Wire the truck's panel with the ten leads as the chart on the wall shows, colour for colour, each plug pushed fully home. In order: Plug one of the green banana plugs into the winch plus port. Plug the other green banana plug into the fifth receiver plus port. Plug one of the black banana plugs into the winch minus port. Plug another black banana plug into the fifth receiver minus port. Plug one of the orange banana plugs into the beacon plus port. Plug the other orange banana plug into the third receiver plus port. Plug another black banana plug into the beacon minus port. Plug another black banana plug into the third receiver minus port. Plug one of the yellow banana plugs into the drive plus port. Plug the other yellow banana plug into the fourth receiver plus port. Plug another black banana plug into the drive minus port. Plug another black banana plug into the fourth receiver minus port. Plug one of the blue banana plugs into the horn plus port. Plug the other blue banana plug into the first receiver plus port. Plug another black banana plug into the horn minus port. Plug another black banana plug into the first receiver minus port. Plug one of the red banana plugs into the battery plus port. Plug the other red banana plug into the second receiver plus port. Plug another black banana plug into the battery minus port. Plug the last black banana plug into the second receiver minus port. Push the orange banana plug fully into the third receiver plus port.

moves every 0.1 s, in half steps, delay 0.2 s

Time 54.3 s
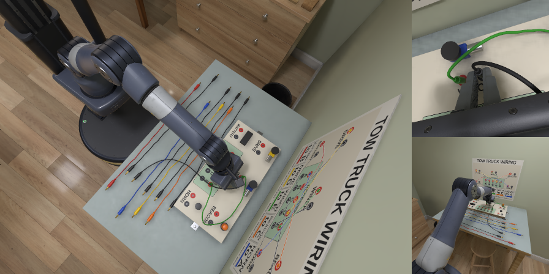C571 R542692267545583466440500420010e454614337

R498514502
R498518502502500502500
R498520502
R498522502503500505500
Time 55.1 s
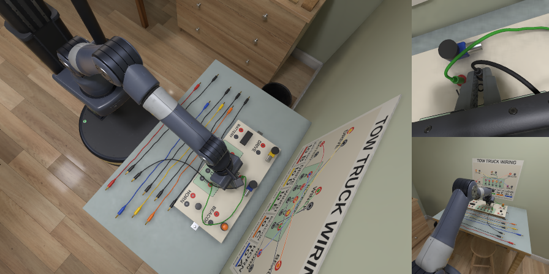C571 R542694267545582466440500420011e455615337

R498524502503500505500
R498516502502500502500
R498500500500500500500
R498496500
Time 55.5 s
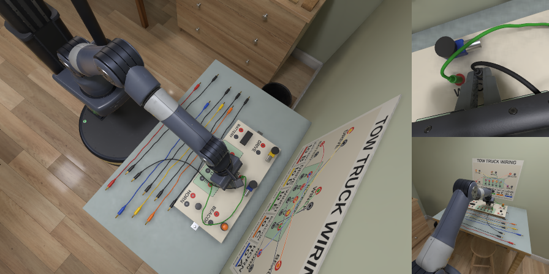C571 R542696267544583467440500420011e456616336

R498492500
hold
hold
R498494500
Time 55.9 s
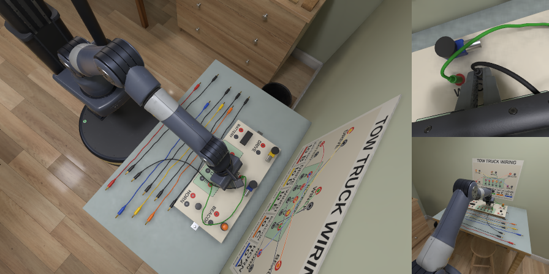C571 R542696267544584467440500420010e455615337

R500496500498500500511
R500498500
hold
hold
R496498501
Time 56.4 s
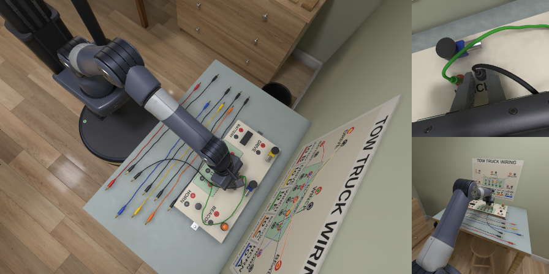C571 R542695267544583466440499420021e456615337

R491482507
R484462512500498502500
R475440519500490516500
R466426523498480530500
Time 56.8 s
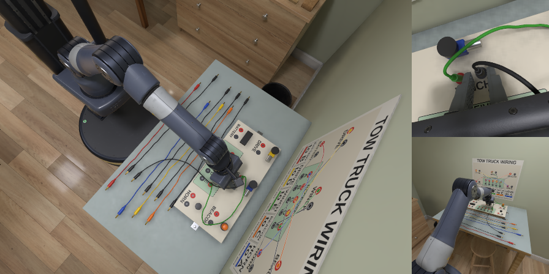C571 R541693268544583466440499420021e455614337

R460414527496474540500
R452412525497470546500
R434426521497466550500
R417444518497466550507
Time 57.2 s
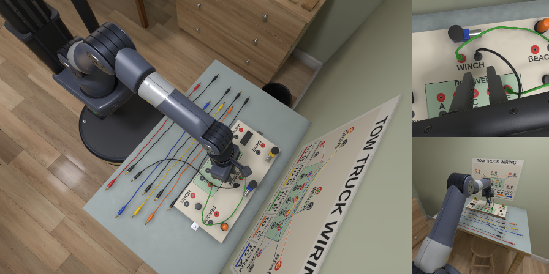C571 R534677273528591470455485412021e452608341

R401464512495468548500
R390480506495470546500
R385492501498472544500
R385498500498472544500
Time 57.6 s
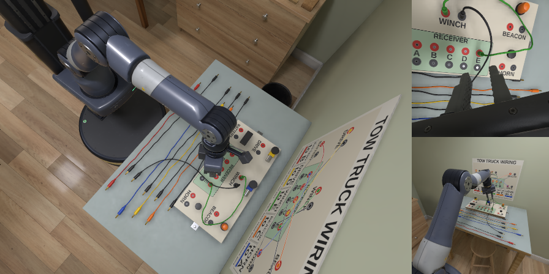C571 R516666276502596471486471405028e449604344

R383500501496472544500
R385500501496472542500
R383500501496472542500
R383500499496472544500
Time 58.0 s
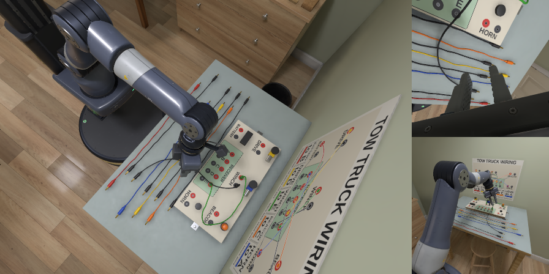C571 R491666276479592466515469406028e441597348

R385500500498474544500
R385506500498472544500
R395524501495470546500
R411544501495468548500
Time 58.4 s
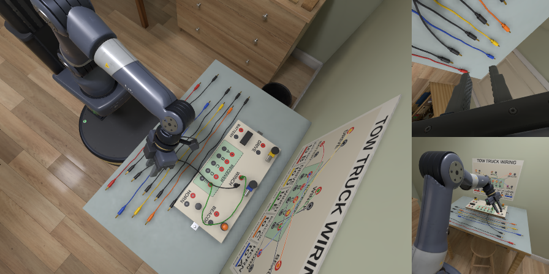C571 R467666276459581458543476413028e432590353

R441572500497470546500
R474590500496474540500
R492588501498480530500
R496578501499488518500
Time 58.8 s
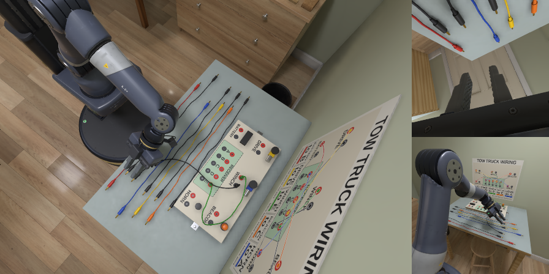C571 R451678276446563445567492426028e431589354

R498556502499496508500
R500538502
R498518502
hold
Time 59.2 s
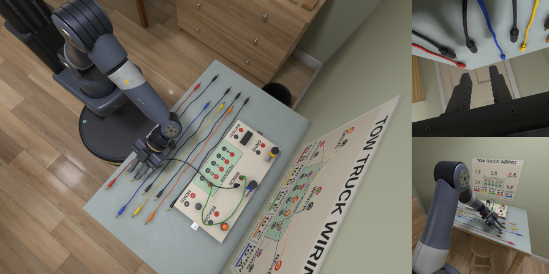C571 R451693276443556440573500431028e440597348

hold
hold
R500510502500500498485
R501520504
R501526504
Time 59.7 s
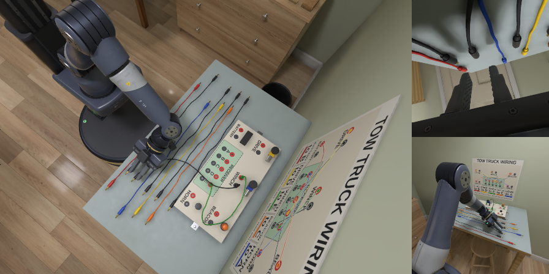C571 R450695276443556440573500431028e442598347

R500526502
R498522500
R498516500
R498508500
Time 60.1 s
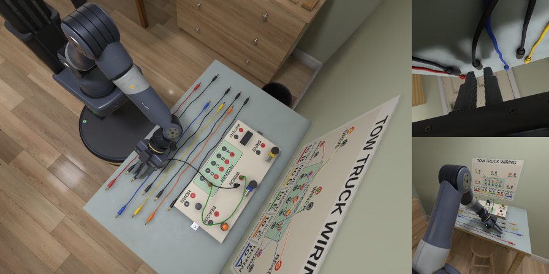C571 R451700277444556440573499431013e444600345

R498504502
hold
R500500500502500500487
hold
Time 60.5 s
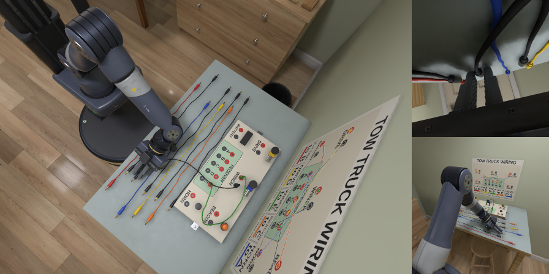C571 R451703277443556440573499431013e445601344

hold
hold
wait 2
R498480502
R500460500
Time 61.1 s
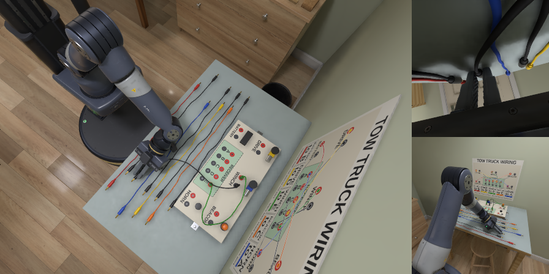C571 R451703277443557440573500431010e445602344

R509436495501504492500
R518422490502510484500
R529408484503514478500
R537400481506516475500
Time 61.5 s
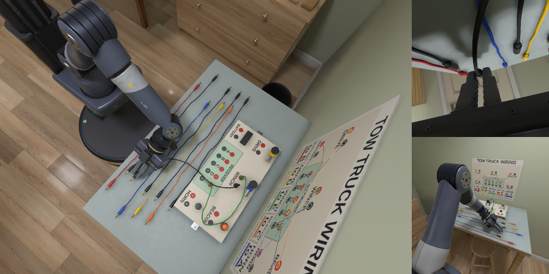C571 R452695276444558441572499431010e441598347

R539396479506516471500
R539398479506516471500
R539398479506518471500
R542398478507518469500
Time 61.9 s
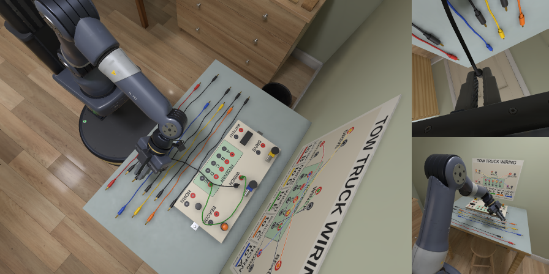C571 R459674273450570450562489423010e433592351

R546402476503518464500
R552408473498518455500
R559418468496518447500
R568428465494518441500
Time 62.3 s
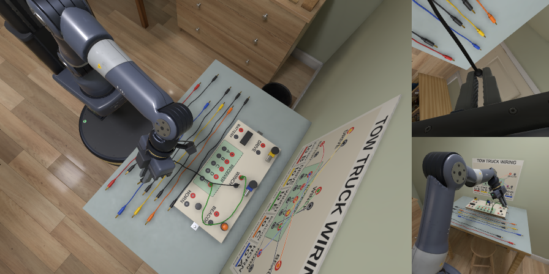C571 R469652268463583459547479415010e431591351

R576442463495518439500
R585452458495516437500
R585462456495514435500
R587466456496514433500
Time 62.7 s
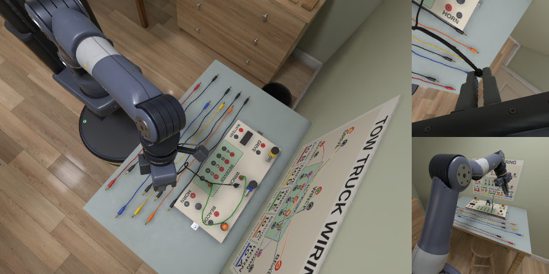C571 R484636260495591459522461411010e431592347

R589466456498512433500
R591470459500508433500
R589470458501508437500
R587472460504508442500
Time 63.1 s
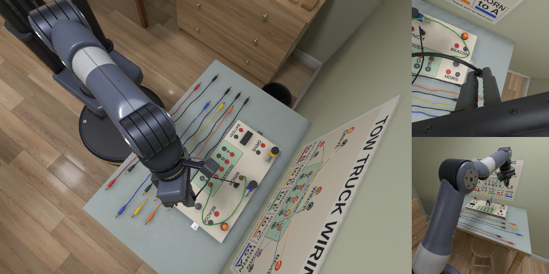C571 R503628251534583455492456411010e432595342

R574492476510506445500
R551516499513506451500
R508542531511504465500
R470564556507502481500
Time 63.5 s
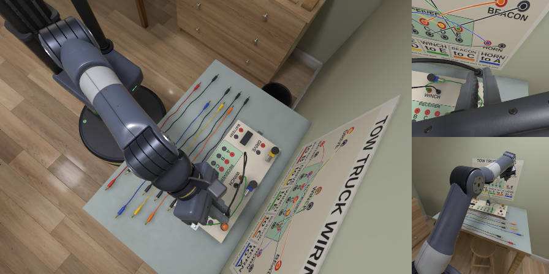C571 R522623243563563456469468410010e434600336

R450574568509502495500
R446578569515502506500
R445582573520502513500
R445580573520502513500
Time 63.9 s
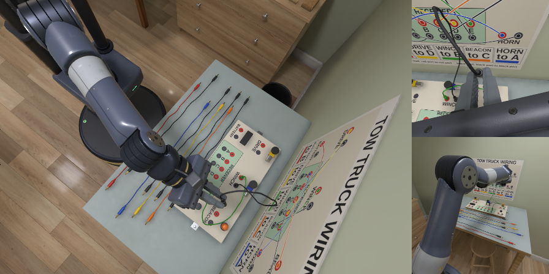C571 R519635253573554458463480409010e426592345

R449582571520502513500
R452586566520502515500
R466596554518502517500
R482606538518500519500
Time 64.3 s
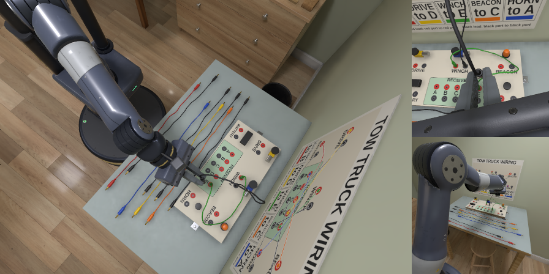C571 R508653268567566465462490408010e421587353

R499612524517500521500
R508606513515500520500
R518584501510500514500
R526560488
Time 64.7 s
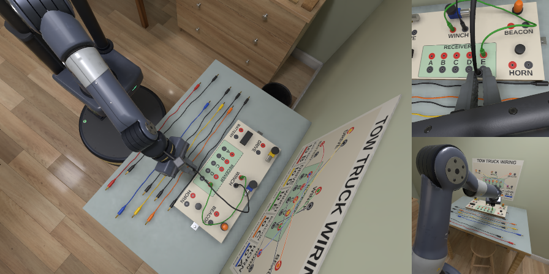C571 R503676277557578475462497408010e424589350

R529534484
R527514484
R516500488
hold
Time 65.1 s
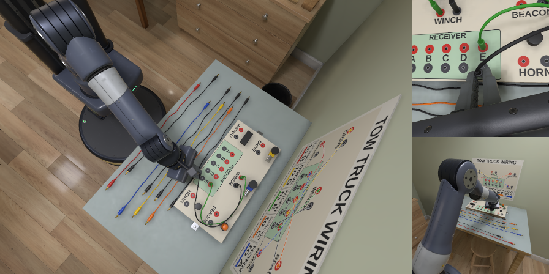C571 R509690275552583478462499407010e433595342

hold
hold
hold
R498500502
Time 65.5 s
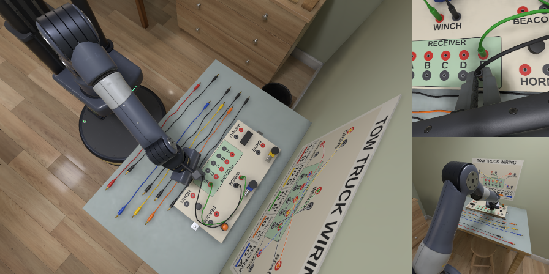C571 R511690274552583478462499407010e434597341

hold
R498502502
R498504500
R498506500
R498506500
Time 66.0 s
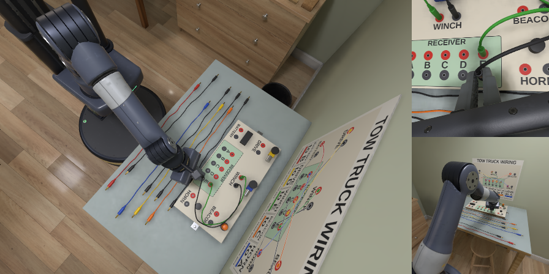C571 R511691274552583478462499407010e434597341

R498506502
R498508502
R498512500
R498514500
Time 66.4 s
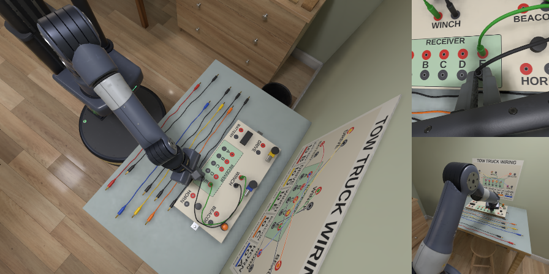C571 R511692274552582478462499407010e434597341

R498518500502500502500
R498516502
R496520501501500504500
R496524501
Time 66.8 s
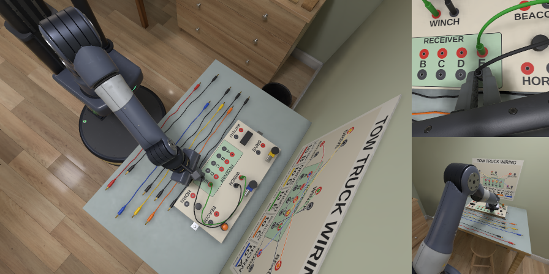C571 R511694274552582478462500407010e435598340

R496526501503500507500
R498520502
R498522502
R498520502
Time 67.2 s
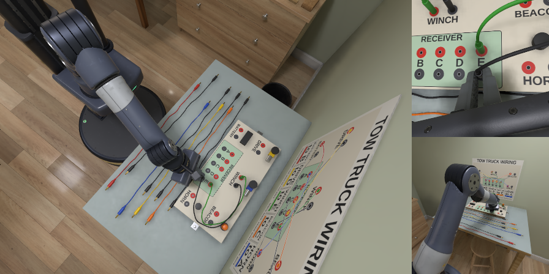C571 R511696274552583478462499407011e436599339

R498512502
R498504502502500502500
R498500502500500500500
R498496500
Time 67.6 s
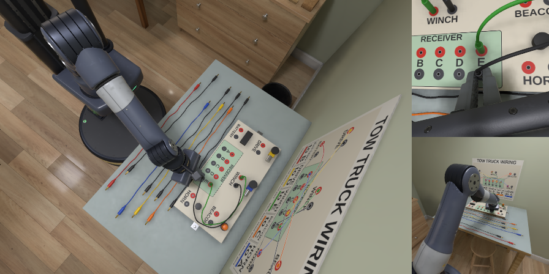C571 R511696274551583478462499407010e436599339

hold
hold
hold
R498498500500500500511
hold
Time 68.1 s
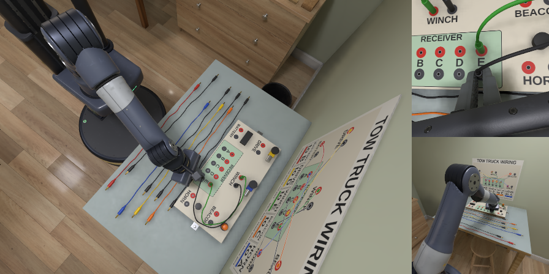C571 R511696274551583479462500407010e435598339

R498500502
hold
R498496502
R491482505
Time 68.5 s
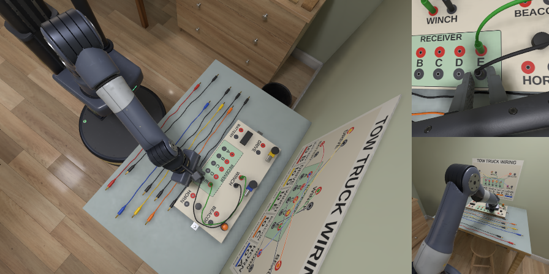C571 R511696274551583479462500407021e436598339

R481464507500498502500
R472442512496490514500
R465426515492482527500
R460414514488476539500
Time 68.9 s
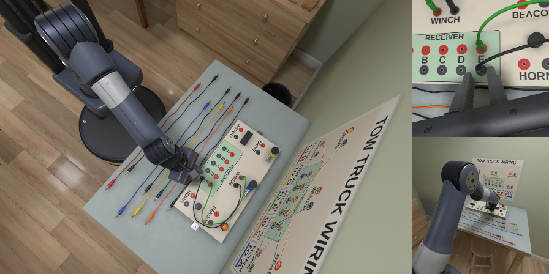C571 R508690275550584479464499407021e433596341

R452416509487472547500
R449430493487470551500
R447448476487468551507
R445466460487468551500
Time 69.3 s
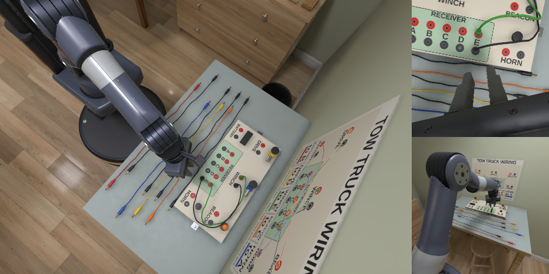C571 R499673277528594478484482403021e429591349

R445480448487468549500
R444492437487470549500
R441498433485470550500
R442500429485468550500
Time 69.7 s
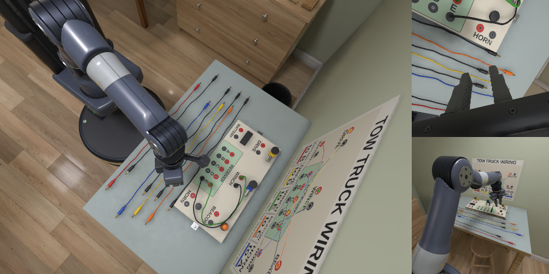C571 R487666268498596472516473405028e432593346

R444500429487468551500
R443504431487468551500
R447512436485468550500
R454526443485468548500
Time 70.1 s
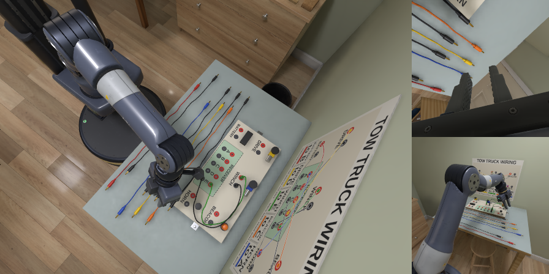C571 R475666252472587459547476415028e436599340

R460544452485468548500
R474570470485472544500
R488590488488476539500
R496588497492482527500
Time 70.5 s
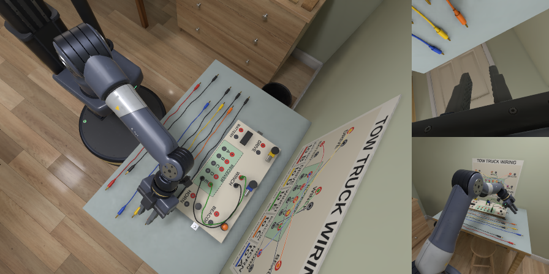C571 R466673241455568442572490431028e440604335

R500576500494488515500
R498556502497494508500
R498538502
R498518502
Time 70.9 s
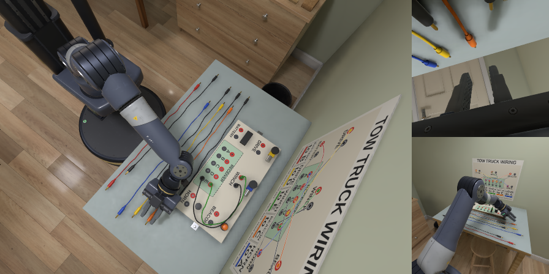C571 R465691240451556433580500441028e446611331

hold
hold
R500510502500500498485
R500520502500498498500
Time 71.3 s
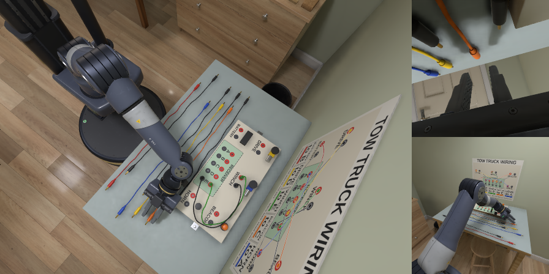C571 R465695240451556433581500441028e447613330

R500526502
R498526502
R498522502
R498514502
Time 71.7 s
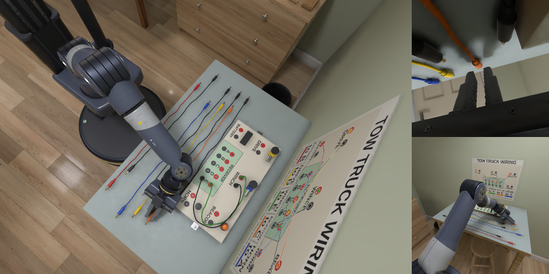C571 R465700240452556433581500442013e448615329

R500508502
hold
R498500500
R498500500500500500487
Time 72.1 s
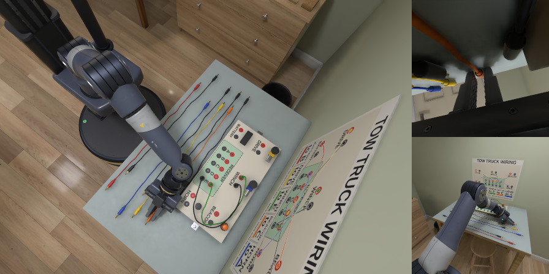C571 R465703240452556433581500442014e449617328

hold
hold
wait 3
R498482500502500498500
R493462495503502494500
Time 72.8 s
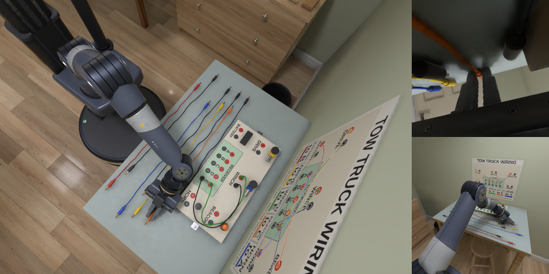C571 R465703240452556433581500441010e449617328

R475452480504510484500
R460454466508518473500
R473452466511524463500
R496444473512528457500
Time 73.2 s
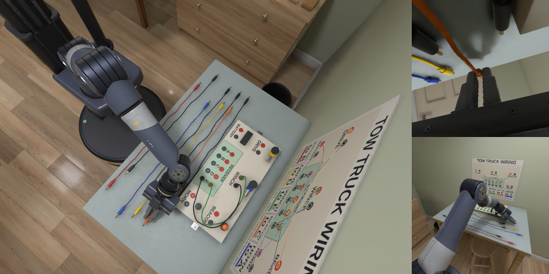C571 R463696238453560435579497439010e445613329

R532436490510526459500
R562428507510524461500
R581438516512526459500
R583454516514528458500
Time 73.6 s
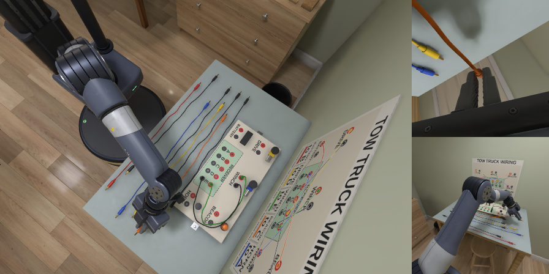C571 R462685232462577449563481424010e439610327

R579472515513528455500
R573484515513528455500
R571492514513530455500
R569498512515530454500
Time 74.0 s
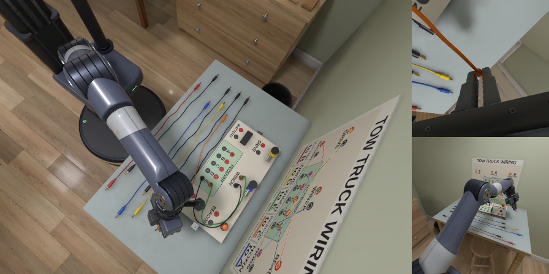C571 R480674236480591463538473412010e442613325

R569498514515530454500
R569498512513528455500
R571500514513528455500
R569500514513530453500
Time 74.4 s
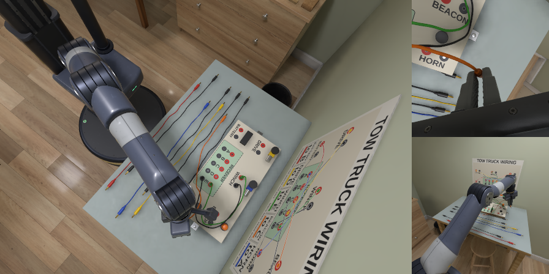C571 R496673238505597475508474404010e443618322

R569498512513530453500
R567504512513528455500
R565522511512528457500
R557542510509524463500
